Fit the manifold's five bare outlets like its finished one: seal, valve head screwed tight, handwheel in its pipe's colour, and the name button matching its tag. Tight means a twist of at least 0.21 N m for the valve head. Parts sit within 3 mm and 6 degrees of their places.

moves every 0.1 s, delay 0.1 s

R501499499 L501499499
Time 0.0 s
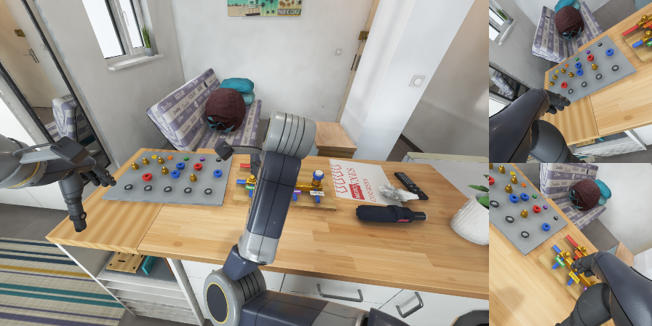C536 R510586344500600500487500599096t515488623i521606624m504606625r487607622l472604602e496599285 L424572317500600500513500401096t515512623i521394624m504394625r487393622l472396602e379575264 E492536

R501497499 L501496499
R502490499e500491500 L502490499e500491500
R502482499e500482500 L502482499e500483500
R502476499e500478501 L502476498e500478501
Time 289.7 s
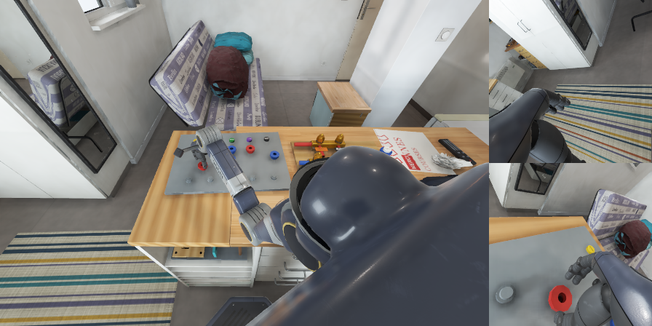C548 R455649386500600500446500584051t515514624i524580626m506580625r490541566l479539560e512626306 L373621242500600500570500429096t515512623i521394624m504394625r487393622l472396602e415605157 E455548

R502510500t500511500i500489500m500490500
R501507499t500504500i500498500m500499500
R501504499i500498500m500499500
Rt500499500i500496500m500495500
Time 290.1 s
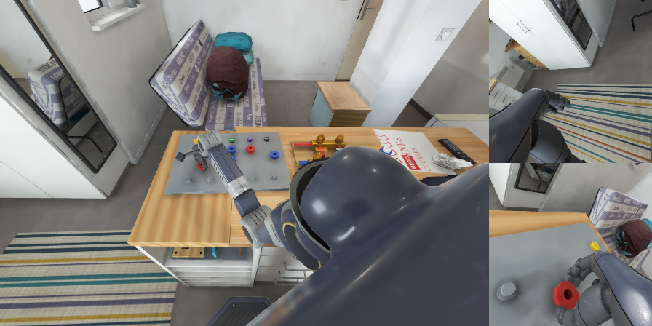C548 R455653386500600500446500584041t515520624i524575626m506576625r490541566l479539560e512627305 L373621242500600500570500429096t515512623i521394624m504394625r487393622l472396602e415605158 E455548

Rt500499500m500495500
Rm500495500
Rt500505499i500498499m500500499
R501499500t501511498i499496499m500497499r500500497l500500498
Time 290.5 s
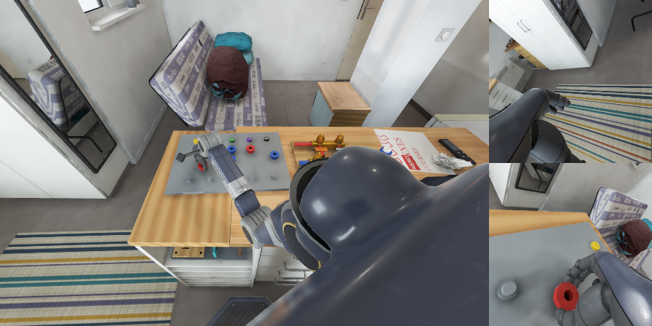C548 R455653386500600500446500584037t515519624i524570626m506571625r490541566l479539560e512627305 L373621242500600500570500429096t515512623i521394624m504394625r487393622l472396602e415605158 E455548

Rt501512498l501500497
Rt501512498i499494499m500495499r500500497
Rr500500497l501501497
Rt501512498i499492498m500493498r500500497
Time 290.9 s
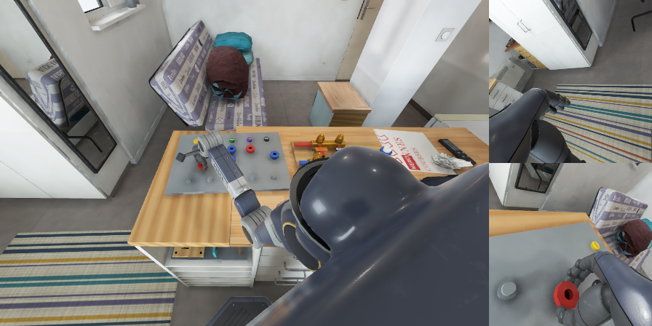C548 R455653386500600500446500584034t515522624i524570626m506571625r490540563l479539556e512627305 L373621242500600500570500429096t515512623i521394624m504394625r487393622l472396602e415605158 E455548

Rr500500497l500500498
R502499500r500500497l500500498
Rt501513498l500500498
Rr500501497l500501498
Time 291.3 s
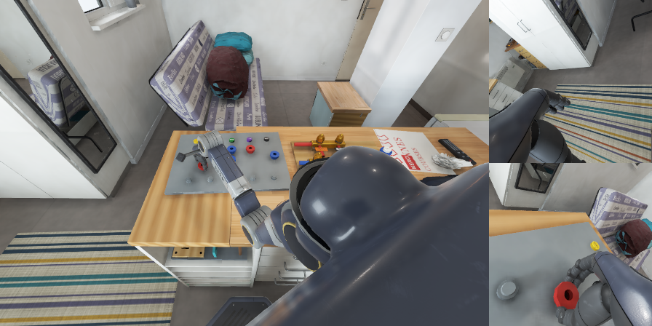C548 R455653387500600500446500584034t515521624i524569625m506570625r490540559l479540553e512627305 L373621242500600500570500429096t515512623i521394624m504394625r487393622l472396602e415605158 E455548

Rl500501498
hold
R501497500
R502492500t501514497r500501499l500501499
R506485501
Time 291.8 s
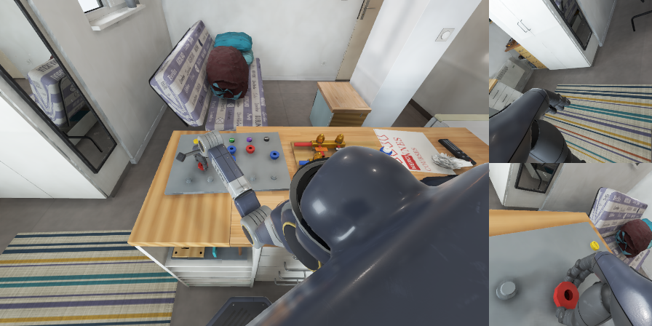C548 R455652387500600500446500584034t515521624i524569625m506570625r490541557l478541552e512627305 L373621242500600500570500429096t515512623i521394624m504394625r487393622l472396602e415605158 E455548

R517481503500501500500
R529479506500503500500
R540481509500506500500
R546484510500508500500
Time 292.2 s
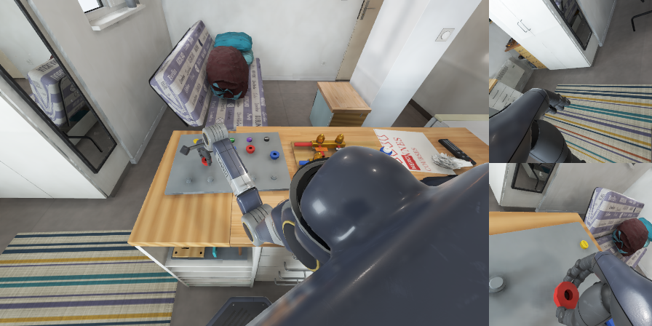C548 R464644389500600500449500586033t515521624i524569625m506570625r490542556l478542551e514627307 L373621242500600500570500429096t515512623i521394624m504394625r487393622l472396602e415605158 E455548

R549486511500509500500
R550487511500510500500
R550489511499511500500e511499506
R550490511499511500500
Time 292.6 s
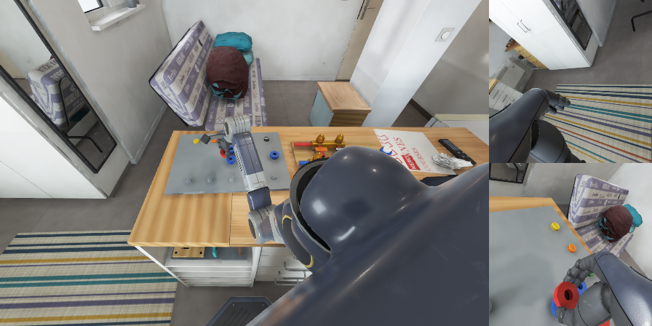C548 R486638394500600500463500593033t515521624i524569625m506570625r490542556l478542551e518627308 L373621242500600500570500429096t515512623i521394624m504394625r487393622l472396602e415605158 E455548

R550489511500510500500
R550489511500510500500
R550489511500511499500
R549490512500511499500
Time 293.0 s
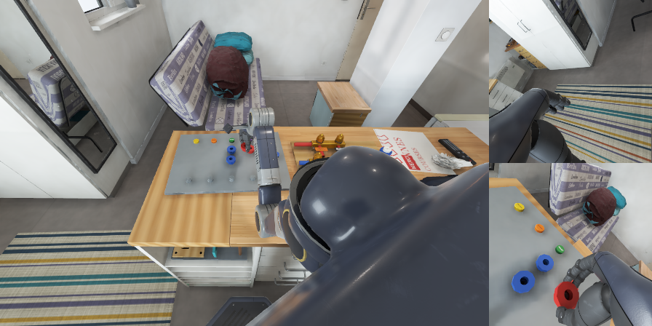C548 R508633399499600500478500598033t515521624i524569625m506570625r490542556l478542551e522626311 L373621242500600500570500429096t515512623i521394624m504394625r487393622l472396602e415605158 E455548

R549490511500510500500
R550489511500510500500
R550489511500511500500
R550490511500511500500
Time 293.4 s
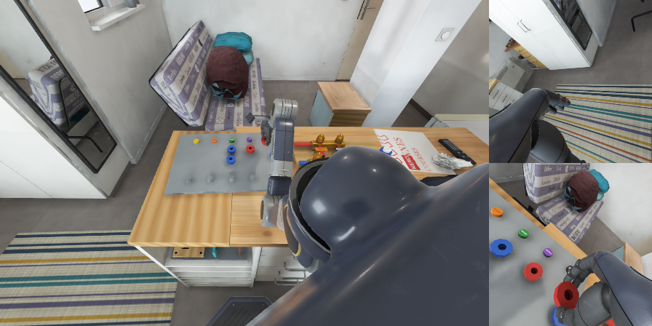C548 R529629404499600500494500600033t515521624i524569625m506570625r490542556l478542551e526622318 L373621242500600500570500429096t515512623i521394624m504394625r487393622l472396602e414605157 E455548

R550490511500510499500
R550489511501510499500
R549489510501511500500
R549490510500511500500
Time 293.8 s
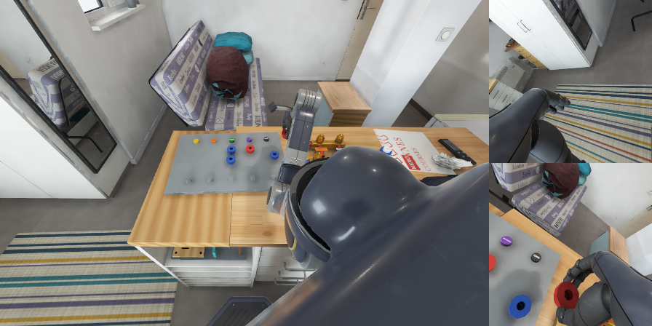C548 R551625409500600500510500599033t515521624i524569625m506570625r490542556l478542551e532617325 L373621242500600500570500429096t515512623i521394624m504394625r487393622l472396602e414605157 E455548

R550490511500510499500t500515496i500492498r499501499
R549490511501510499500t500516496m500493498
R547491510501509500500t501517496i499491498
R543493509500507500500
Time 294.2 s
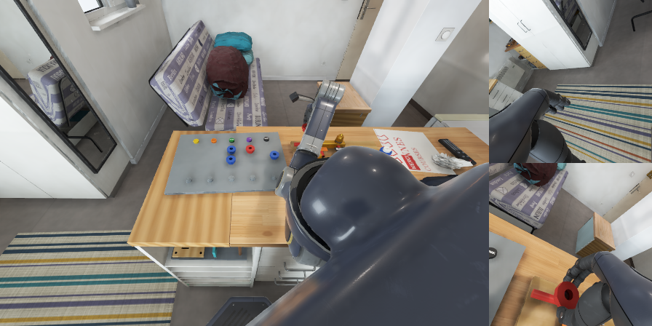C548 R573621414500600500526500597033t514522624i525569625m506570625r490543556l478542551e540609332 L373621242500600500570500429096t515512623i521394624m504394625r487393622l472396602e414605157 E455548

R537495507500505499500
R529498505
R520502503501501500500
R512503502
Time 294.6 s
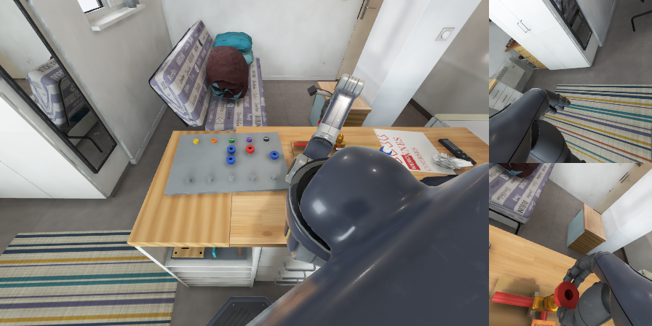C548 R588619417500600499531501595033t514522624i524569625m506570625r490543556l478542551e546603335 L373621242500600500570500429096t515512623i521394624m504394625r487393622l472396602e414605157 E455548

R506502500
hold
hold
hold
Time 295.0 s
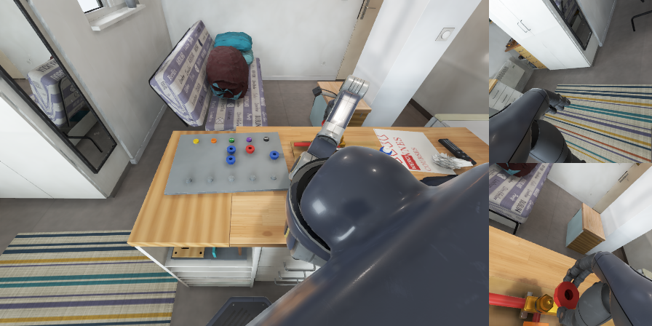C548 R590621418500600500532500595033t514522624i524569625m506570625r490543556l478542551e547603335 L373621242500600500570500429096t515512623i521394624m504394625r487393622l472396602e414605157 E455548

hold
hold
R499499498t503517496
hold
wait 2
